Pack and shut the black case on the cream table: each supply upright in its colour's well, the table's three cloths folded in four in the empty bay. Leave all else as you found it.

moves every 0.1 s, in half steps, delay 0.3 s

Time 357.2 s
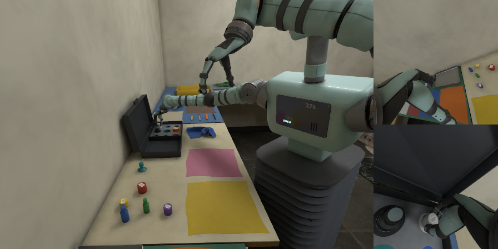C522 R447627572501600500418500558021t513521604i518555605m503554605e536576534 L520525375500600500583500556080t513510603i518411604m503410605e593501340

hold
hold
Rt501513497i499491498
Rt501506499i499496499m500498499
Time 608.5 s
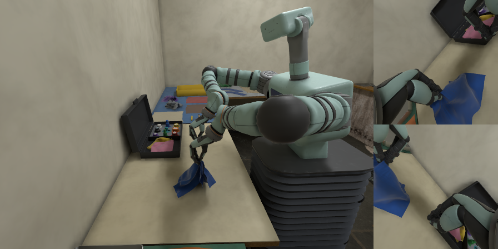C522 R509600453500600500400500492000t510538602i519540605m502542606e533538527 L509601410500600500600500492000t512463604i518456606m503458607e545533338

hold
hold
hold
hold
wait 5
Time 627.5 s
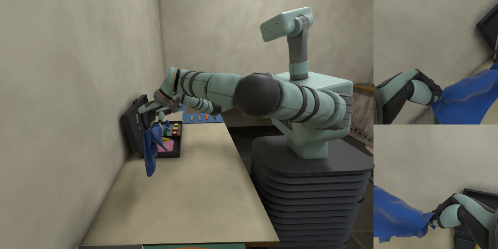C522 R462582446478580445403488521000t513535605i519541605m504538605e537582518 L463567409489599499599511509000t511463604i518458605m503458607e538526352

R498482502532488501500 L497516484500506504500
R498482500530488501500 L495516484500506504500
R498484500526490501500 L497512484500506504500
R500484500522492501500 L499510486500504504500
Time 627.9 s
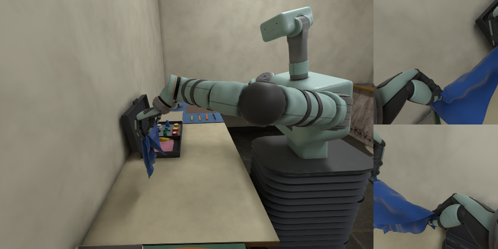C522 R462580446482590460402484510000t513535605i519541605m504538605e534574516 L462571405486599499599514505000t511463604i518458605m503458607e539529348

R502488500516494501500 L498506492
R502492502510496500500 L500502496500502502500
hold
L502498500
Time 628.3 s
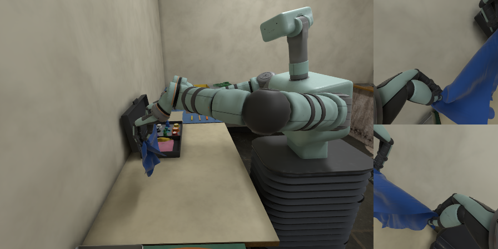C522 R461577447484597481402483497000t513535605i519541605m504538605e531567512 L460575401483599500599517500000t511463604i518458605m503458607e541532345

hold
hold
hold
hold
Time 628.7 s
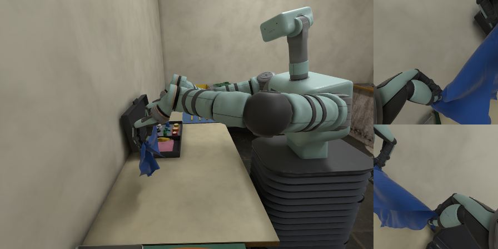C522 R460576447484598485402483494000t513535605i519541605m504538605e531566511 L460576401482598500598518499000t511463604i518458605m503458607e541532344

hold
hold
hold
hold
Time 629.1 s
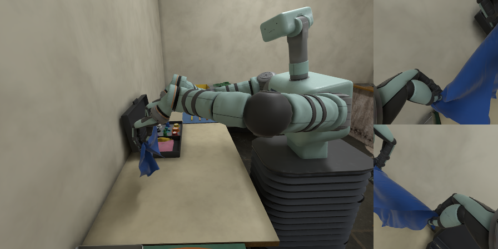C522 R460576447484598485402483495000t513535605i519541605m504538605e531566511 L460576400482598500598518499000t511463604i518458605m503458607e541532344

hold
hold
hold
hold
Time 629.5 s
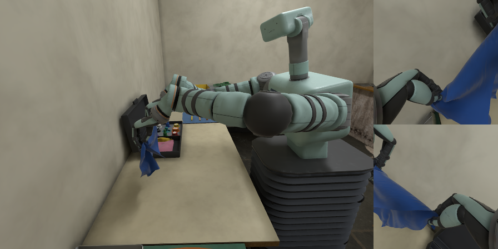C522 R460576447484598485402483495000t513535605i519541605m504538605e531566512 L460576400482598500598518499000t511463604i518458605m503458607e541532344

hold
hold
hold
hold
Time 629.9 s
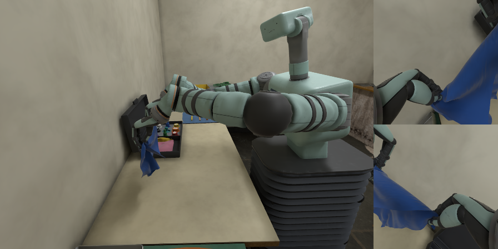C522 R460576447484598485402483495000t513535605i519541605m504538605e531566512 L460576400482598500598518499000t511463604i518458605m503458607e541532344

hold
R502506500 L504504502
R502516500 L504514502
R504532502 L502532502
R506546502 L504546502
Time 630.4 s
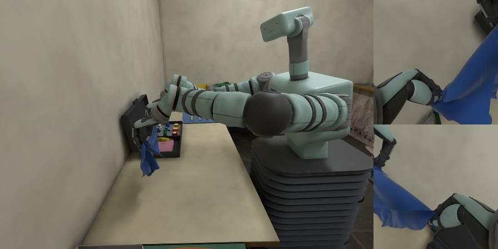C522 R460576447484598485402483495000t513535605i519541605m504538605e531566512 L460576400482598500598518499000t511463604i518458605m503458607e541532344

R512552500 L514552503e496520500
R524548501 L524548501
R536540501 L534540499
R544536500e513528521 L542534500
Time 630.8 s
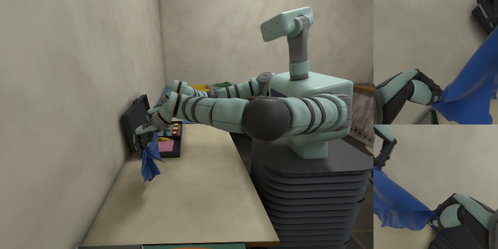C522 R461583447484598485402483495000t513535605i519541605m504538605e532571512 L460583401483598500598517499000t511463604i518458605m503458607e540536344

R548534500e515526519 L546532500
R548534502 L548532502
R548534500 L546532500
R548534500 L546532500
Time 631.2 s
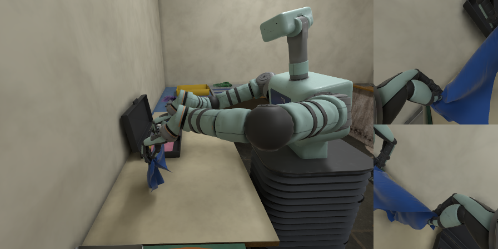C522 R466593447484597485402483495000t513535605i519541605m504538605e535578516 L465592401482598500598518499000t511463604i518458605m503458607e542539341

R546532500 L546532502
R546534502502498500500 L546534502
R546534502 L546532500
R546534500 L546532500
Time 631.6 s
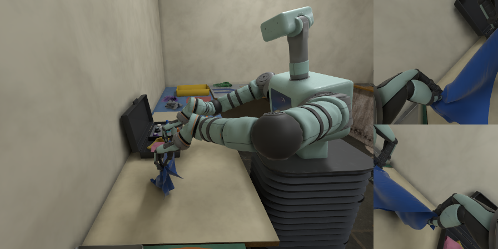C522 R477602447483597485402482495000t513535605i519541605m504538605e539585519 L477601400482598500598518499000t511463604i518458605m503458607e544542337

R546534500502500500500 L546532500
R546534500 L546532500
R546534500502500498500e518522507 L546534502e502518496
R546534500502502498500e518522505 L546534502
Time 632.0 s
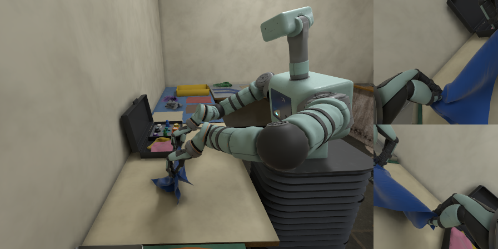C522 R487610447483597485402482494000t513535605i519541605m504538605e544592522 L486609400482598500598518500000t511463604i518458605m503458607e546546335

R546536500504502500500e520524503 L546532500
R546534500 L548532500500500498500
R546532500504500498500 L550528500
R548530500504500496500 L548526502498500496500
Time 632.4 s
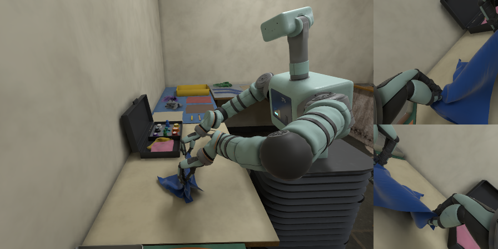C522 R496617447484598487402483494000t513535605i519541605m504538605e549598524 L495616400482598500598518500000t511463604i518458605m503458607e547551333

R544526500504500496500 L544522502
R538522500504500496500 L540516502500500496500
R528514499504500496500 L530510501
R516508501 L518504499
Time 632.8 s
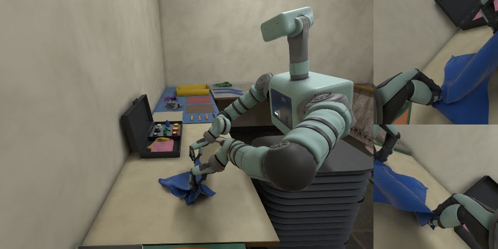C522 R507626447484598490402484494000t513535605i519541605m504538605e554604524 L507624400484599500599516500000t511463604i518458605m503458607e549556332

R508502500 L510500500500502498500
hold
hold
hold
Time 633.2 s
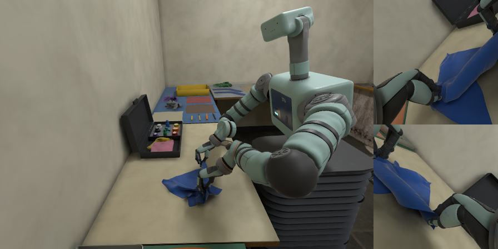C522 R513630446486599492401486494000t513535605i519541605m504538605e558607523 L513627400486599500599514500000t511463604i518458605m503458607e550559331

hold
Rt503524489i497485492
Rt502513495i498494497m500502499
Rt500492500i500512501m500514501
Rt501478500i500522501m499527501
Rt500474500i499525500
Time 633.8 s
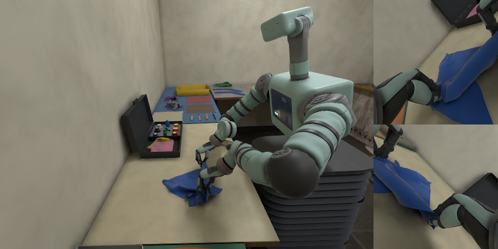C522 R513630446487599492401486494000t512536605i518541605m504538605e558607523 L513627400487599500599513499000t511463604i518458605m503458607e550559331

Rt500479499i499518499m500517499
Rt500490499i499508499
Rt500497500
hold
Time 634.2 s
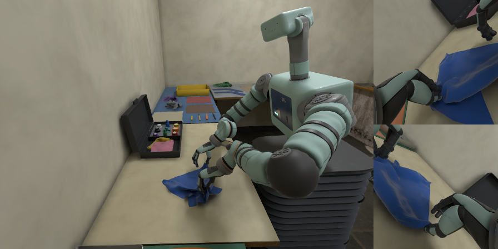C522 R513630446487599492401486494034t513517605i518564606m503563606e558607523 L513627400487599500599513499000t511463604i518458605m503458607e550559331

hold
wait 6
R502496508
R503494518502498498500e495490518
R503486530504494494500e493482530
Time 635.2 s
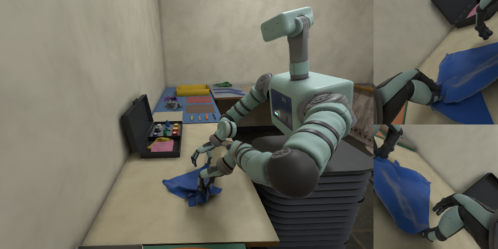C522 R513630446487599492401486494044t513511605i517568605m503568605e558607523 L513627400487599500599513499000t511463604i518458605m503458607e550559331

R499478536504492490500e491476532
R493464522506488490500
R486454501508484492500
R481456485508482494500
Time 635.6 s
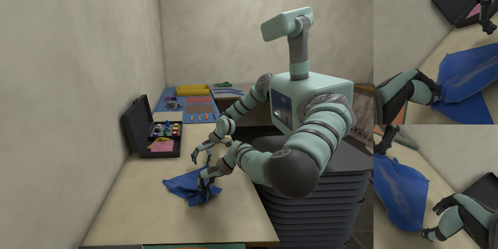C522 R514629451490599494401489491044t513511605i517568605m503568605e557605526 L513627400487599500599513499000t511463604i518458605m503458607e550559331

R477462477506480496500
R477478469504482498500
R476494461500484498500
R474502457500484498500
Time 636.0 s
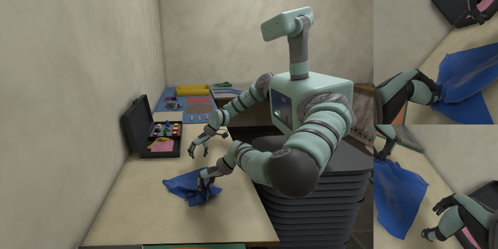C522 R511621451495600498402495480044t513511605i517568605m503568605e552599527 L513627400487599500599513499000t511463604i518458605m503458607e550559331

R474504457500482500500
R476504459500482500500
R478506459498484500500
R481512465498488500500
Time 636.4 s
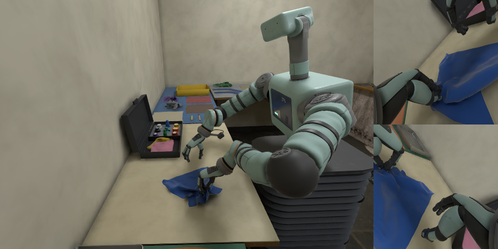C522 R504620442498600500406498465044t513511605i517568605m503568605e546595521 L513627400487599500599513499000t511463604i518458605m503458607e550559331

R489518476500492500500
R497516486
R500510494498498502500
R500504498
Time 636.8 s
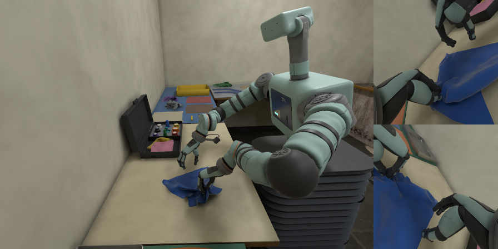C522 R499622434499600499410499455044t513511605i517568605m503568605e543593515 L513627400487599500599513499000t511463604i518458605m503458607e550559331

hold
hold
hold
R504502500
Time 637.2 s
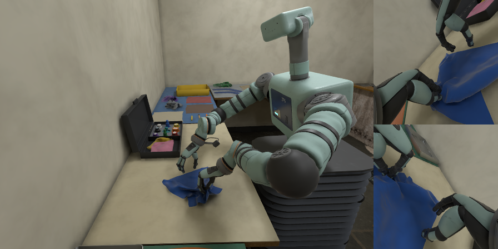C522 R498625432498600499411498454044t513511605i517568605m503568605e543594513 L513627400487599500599513499000t511463604i518458605m503458607e550559331

R504506498500502500500
R502514496500504498500
R502524496502504498500
R502526498
R502520500
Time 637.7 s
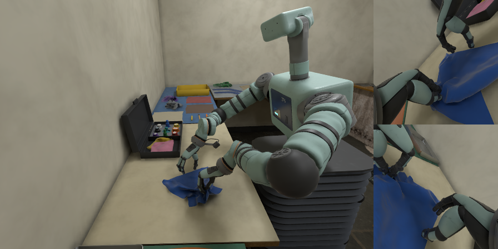C522 R499626431498600499411498455044t513511605i517568605m503568605e544595513 L513627400487599500599513499000t511463604i518458605m503458607e550559331

R502514502
R502506502
hold
hold
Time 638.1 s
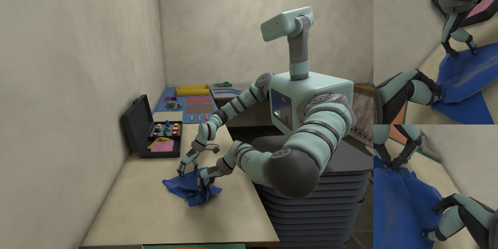C522 R499632431499600500410499456044t513511605i517568605m503568605e545597511 L513627400487599500599513499000t511463604i518458605m503458607e550559331

hold
R502498502
R502500502
R502502500
hold
R502500502
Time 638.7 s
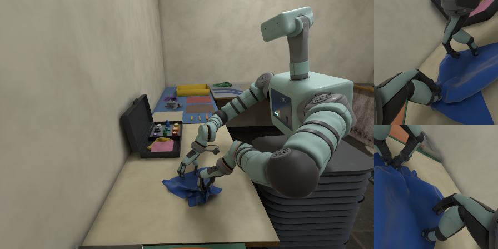C522 R499633431499600500410499456044t513511605i517568605m503568605e545597511 L513627400487599500599513499000t511463604i518458605m503458607e550559331

R502500502
hold
R502502502
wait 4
Rt500506500i500495500m500495500
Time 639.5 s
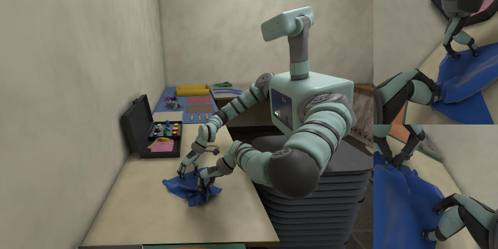C522 R499634431499600500410500456044t513511605i517568605m503568605e545597511 L513627400487599500599513499000t511463604i518458605m503458607e550559331

hold
Ri500495500
Rt500505500i500495500m500496500
Rt500505500i500495500m500496501
Ri500495500m500496500
Rt500505500i500495500m500495500
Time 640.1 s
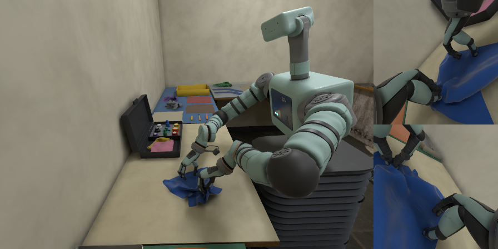C522 R499634431499600500410500456036t512514605i517563605m503563605e545597511 L513627400487599500599513499000t511463604i518458605m503458607e550559331

Rt500506500i500494500m500495500
Ri500494500m500495500
Rt500506500i500494500m500495500
Rt501506500i500494500m500495500
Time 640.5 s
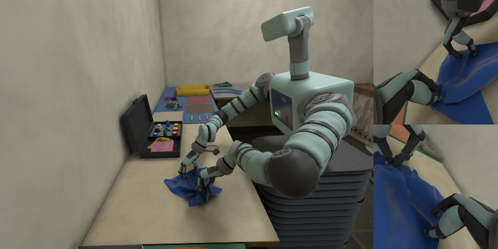C522 R499634431499600500410500456027t512517605i517557606m503558605e545597511 L513627400487599500599513499000t511463604i518458605m503458607e550559331

Rt501507500i500494500m500495500
Rt501507500i500494500m500495500
Rt500507500i500493500m500495500
Rt500507499i500493499m500495500
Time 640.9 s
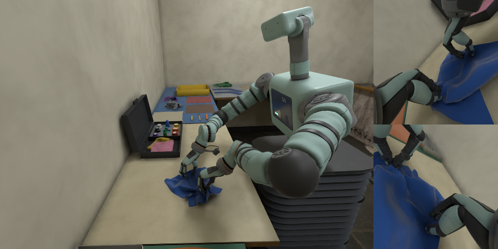C522 R499633431499600500410499456015t512523605i517550606m503552605e545597511 L513627400487599500599513499000t511463604i518458605m503458607e550559331

Rt500508499i500493498m500495500
Rt500507499i500494498m500494499
Rt500501500m500494500
Ri500496499m500494500
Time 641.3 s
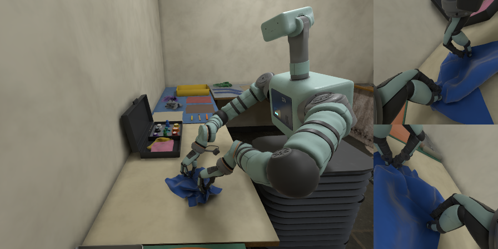C522 R499634431499600500410499456002t512530605i517542606m503546606e545597511 L513627400487599500599513499000t511463604i518458605m503458607e550559331

Rt501511497i499494498m500497498
R502502502t503528488i498485493m501493495
Rt506541476i497476485m502488491
Rt507543473i497473483m501486491
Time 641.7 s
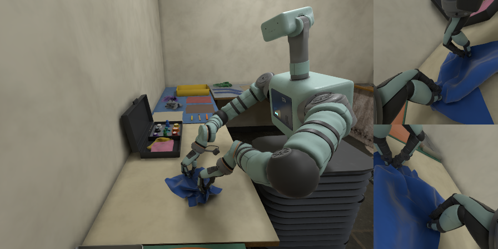C522 R499633431499600500410499456000t512529605i518541605m503540606e545597511 L513627400487599500599513499000t511463604i518458605m503458607e550559331

Rm501488492
R502504502
Ri496472482m501487492
hold
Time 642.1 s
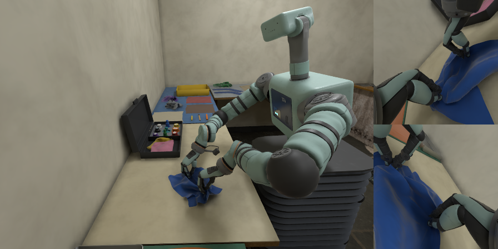C522 R499634431499600500410499456000t512533605i518541605m504540604e545597511 L513627400487599500599513499000t511463604i518458605m503458607e550559331

hold
hold
R502500502
R502496504 L500494502
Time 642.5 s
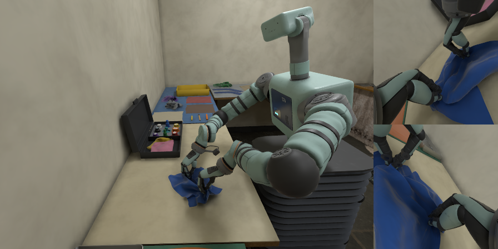C522 R499634431499600500410499456000t512535604i518541605m503540605e545597511 L513627400487599500599513499000t511463604i518458605m503458607e550559331

R504490506500502500500 L500488502500502500500
R506476510500506500500 L500478504500504498500
R507464514500508500500 L500470506498504496500e494472504
R507460516500508500500 L500466508498504496500
R507460518500506500500 L500466508500504496500
R507460518500506500500 L498468508500504496500
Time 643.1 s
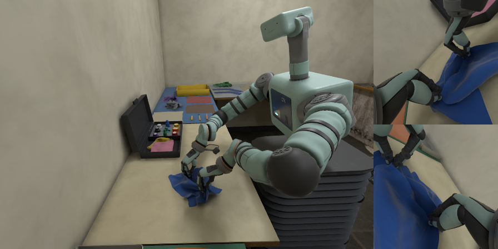C522 R499632432499600500409499458000t512535604i518541605m503540605e545597512 L513625400487599501599513497000t511463604i518458605m503458607e550557330

R507460516500508500500 L496466508498504496500
R507460516500508500500 L498466508500504496500
R509460516500508498500 L498468508500504496500
R511462516500508498500 L498468508498504496500
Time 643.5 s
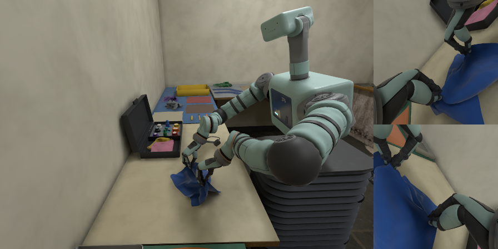C522 R500623435499600500407499463000t512535604i518542605m503540605e545596514 L512618402491600501599509494000t511463604i518458605m503458607e550551331

R513464517500510500500 L496468508498504496500
R515462519500510500500 L496468510500506496500
R515462519500510500500 L496468510
R515462517502510500500 L494466510500504498500
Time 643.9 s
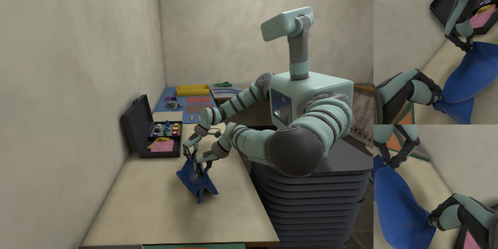C522 R502615439500600500405500468000t512535604i518542605m503540605e544594515 L511612403494600500599506492000t511463604i518458605m503458607e550546331

R515462517502510500500 L496468510498504496500
R515464517500510500500 L496470510498506496500
R515464517500510500500 L496468510
R513466517500508500500 L496470508500504498500e500476504
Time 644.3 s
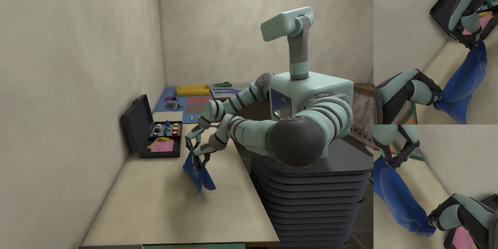C522 R505607443500600500403500476000t513535604i518542605m503540605e542592516 L510605405496600501599504488000t511463604i518458605m502458607e549541331

R511470514500506500500 L498474508500504496500e498482508
R510480510500506500500 L498482506e498492504
R508486506 L500488504
hold
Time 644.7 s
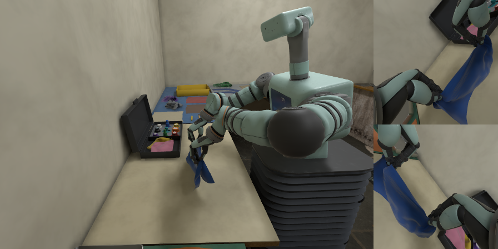C522 R507600446499600499402499482000t513535604i518542605m503540605e541589517 L509599407499600500599501485000t511463604i518458605m502458607e549537332

hold
hold
hold
hold
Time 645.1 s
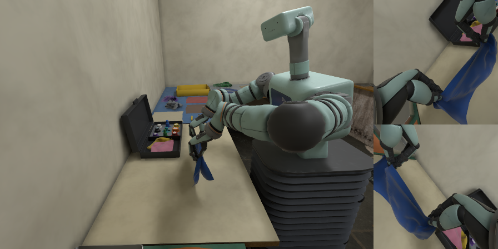C522 R509597447499600499401499485000t513535604i518542605m503540605e540586518 L508597408500600500599500484000t511463604i518458605m502458607e549535333

hold
hold
hold
hold
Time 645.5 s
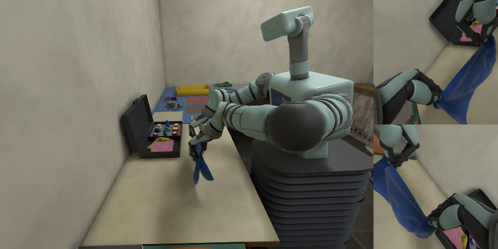C522 R509597447499600500401499485000t513535604i518542605m503540605e540586518 L508597408500600500599500484000t511463604i518458605m502458607e549535333

hold
hold
hold
hold
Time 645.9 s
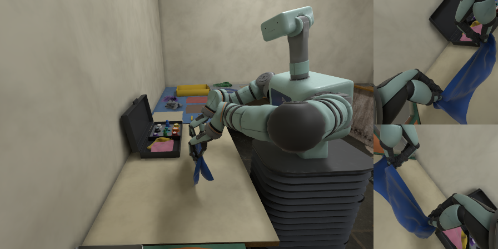C522 R509597447499600500401499485000t513535604i518542605m503540605e540586518 L508597408500600500599500484000t511463604i518458605m502458607e549535333

hold
R500502502 L500502502
R496510502500500498500 L496510502500500498500
R488522504500500496500 L490524502498500496500
R482532503502500496500 L484534501498500496500
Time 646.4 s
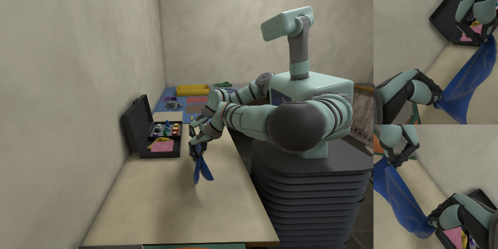C522 R509598447499600500401499485000t513535604i518542605m503540605e540586518 L508597408500600500599500484000t511463604i518458605m502458607e549535333

R478536505502502494500 L480538503498502496500
R476534507500502494500 L476534505500502496500
R472530509500500496500 L472530509500500496500
R469526513500500496500 L470528511498500496500
